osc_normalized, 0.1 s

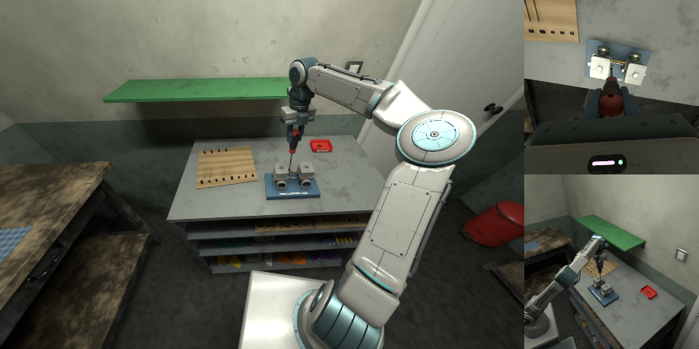R 574 114 290, -1 0 -100, 44 -90 0, 31. Camera 3 160 672, 69 9 -72, 13 -99 0

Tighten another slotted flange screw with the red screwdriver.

[0.001, -0.006, 0.000, 0.006, -0.001, -0.332, 0.59]
